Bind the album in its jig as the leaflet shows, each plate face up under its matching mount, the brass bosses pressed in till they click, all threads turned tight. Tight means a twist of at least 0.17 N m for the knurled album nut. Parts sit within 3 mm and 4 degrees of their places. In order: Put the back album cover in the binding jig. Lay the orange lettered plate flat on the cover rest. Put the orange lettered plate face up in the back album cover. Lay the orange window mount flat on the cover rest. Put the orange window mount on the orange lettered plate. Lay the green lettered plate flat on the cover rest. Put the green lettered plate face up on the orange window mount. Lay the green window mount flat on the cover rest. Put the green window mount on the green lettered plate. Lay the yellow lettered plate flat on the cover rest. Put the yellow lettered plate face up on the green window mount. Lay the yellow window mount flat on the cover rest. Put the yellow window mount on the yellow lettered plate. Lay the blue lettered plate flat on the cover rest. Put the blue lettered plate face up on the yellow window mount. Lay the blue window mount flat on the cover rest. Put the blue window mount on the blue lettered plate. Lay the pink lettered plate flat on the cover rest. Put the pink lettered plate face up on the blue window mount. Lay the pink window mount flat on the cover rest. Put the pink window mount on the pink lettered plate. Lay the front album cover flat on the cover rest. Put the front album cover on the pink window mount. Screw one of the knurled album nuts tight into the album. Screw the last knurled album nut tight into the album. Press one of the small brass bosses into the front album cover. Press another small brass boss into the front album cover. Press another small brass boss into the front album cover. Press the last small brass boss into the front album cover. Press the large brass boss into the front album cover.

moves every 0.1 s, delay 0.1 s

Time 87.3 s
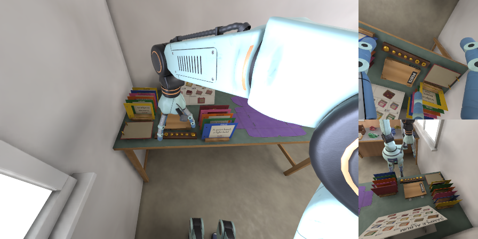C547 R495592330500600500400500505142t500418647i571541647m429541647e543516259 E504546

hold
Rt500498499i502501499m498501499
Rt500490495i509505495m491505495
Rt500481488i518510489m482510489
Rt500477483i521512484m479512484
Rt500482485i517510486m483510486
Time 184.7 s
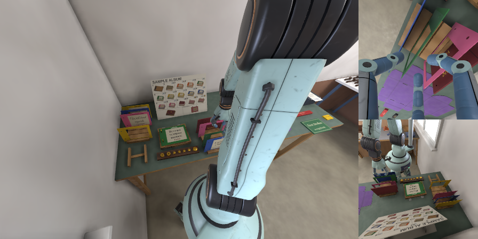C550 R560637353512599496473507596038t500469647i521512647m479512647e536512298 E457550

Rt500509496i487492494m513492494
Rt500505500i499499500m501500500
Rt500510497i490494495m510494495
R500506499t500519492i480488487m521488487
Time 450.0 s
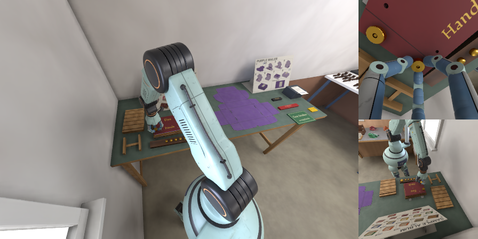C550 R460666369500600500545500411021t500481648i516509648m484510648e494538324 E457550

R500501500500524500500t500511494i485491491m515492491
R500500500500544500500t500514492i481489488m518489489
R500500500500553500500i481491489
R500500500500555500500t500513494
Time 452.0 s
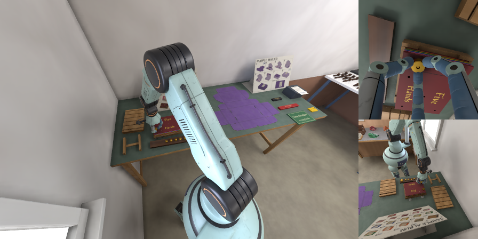C550 R460666369499600500513500599019t500483646i514509646m485509646e495538324 E457550

R500500499500556500500
R500500499500555500500
R500500499500555500500
R500500499501556500500
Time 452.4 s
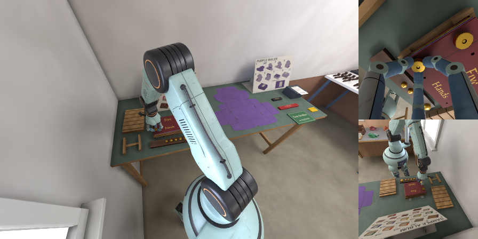C550 R460666369500600500588500548019t500483646i515509646m485509646e494538324 E457550

R500500499500556499500
R500500499500555500500
R500500499500555500500
R500500499500550500500
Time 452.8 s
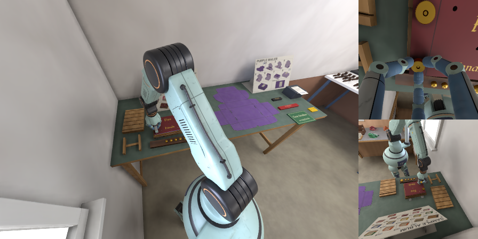C550 R460666369500600501594500465019t500483646i515508647m485509646e494538324 E457550

R500500500500532499500
hold
R500500499500501500500
hold
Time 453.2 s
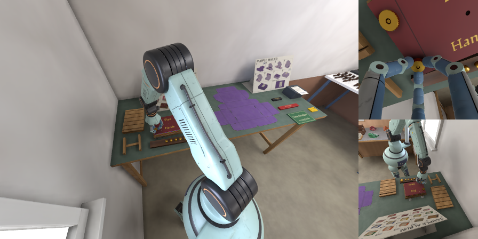C550 R460666369501600500574500433019t500482646i515508647m485509646e494538324 E457550

Rt500510495i486493492m512492493
Rt500503499i495498498m504497498
Rt500499500i501501500m499501500
Rt500497500i502502500m497502500
R500500500500495500500t500496500i504503500m496502500
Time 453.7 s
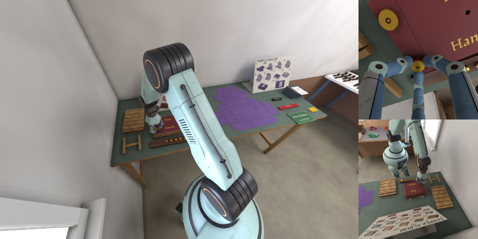C550 R460666369500600500574500433022t500480647i517509647m484510646e494538324 E457550

R500500500500476500500t500495500i505504500m495502500
R500500500500456500500t500497500i504503500
R499500500500446500500i502501500m498501500
R499500501500445500500
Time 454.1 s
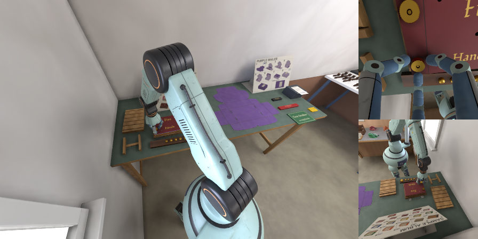C550 R460666369500600501599500483032t500476647i521512647m479512646e494538324 E457550

R500500501500445501500
R500499500499444501500
R500499500499444500500
R500500500500445500500
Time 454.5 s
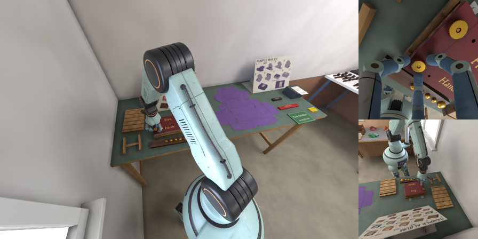C550 R460666369500600500584500554032t500476647i521512647m479512646e494538324 E457550

R500500500500445500500
R500500500500445500500
R500500500500446500500
R500500500500445500500
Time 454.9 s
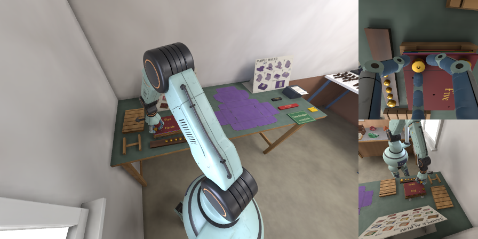C550 R460666369500600500505500600032t500476647i521512647m479512646e494538324 E457550

R500500500499445500500
R500500500499445500500
R500500500500445500500
R500500500500444500500
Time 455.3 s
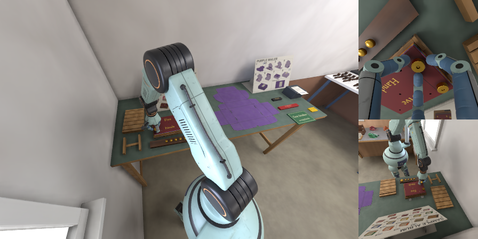C550 R460666369500600500428500569032t500476647i521512647m479512646e494538324 E457550

R500500500500445500500
R500500500499446500500
R500500500499446500500
R500500500500444500500
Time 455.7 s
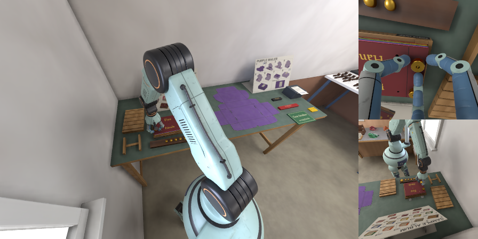C550 R460666369500600499400500492032t500476647i521512647m479512646e494538324 E457550

R500500500500445500500
R500500500500445500500
R500500500500446500500
R500500500500445500500
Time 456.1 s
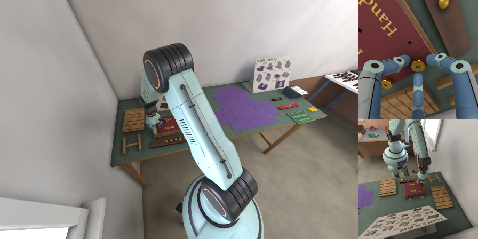C550 R460666369501600500439500421032t500476647i521512647m479512646e494538324 E457550

R500500500500444500500
R500500500500445500500
R500500500499445500500
R500500500499449500500
